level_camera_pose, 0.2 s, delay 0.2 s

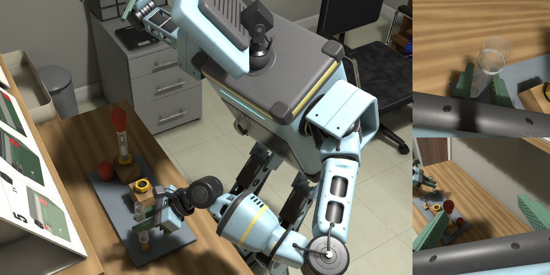R -280 630 1221, -33 42 -84, -90 -42 15, 110. L -172 993 767, -82 57 0, -1 0 100, 24. Base. Camera 1111, 0 67 74, 100 0 0
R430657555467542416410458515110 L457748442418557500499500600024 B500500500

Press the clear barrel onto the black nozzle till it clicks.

L453737459422563503504500600000
